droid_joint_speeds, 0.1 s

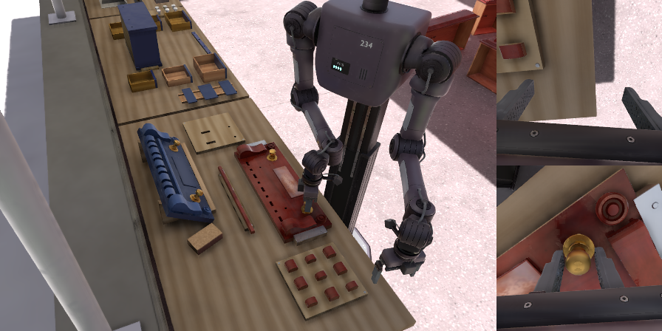R joints -6 -4 -51 88 69 -82 41, 298 12 54, 0 0 -100, 85 52 0, 37. L joints 0 -1 29 94 -18 -94 39, 416 380 97, 0 0 -100, -77 64 0, 110. Torso joints 944. Base. Camera 1194 425 1137, -58 -45 -68, -62 79 1

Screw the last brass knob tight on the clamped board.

[0.04, 0.32, -0.13, 0.20, -0.98, -0.19, -1.06, 0.66, 0.00, 0.00, 0.00, -0.01, 0.00, 0.00, 0.00, 0.00, 0.000, 0.000, 0.000, 0.00]
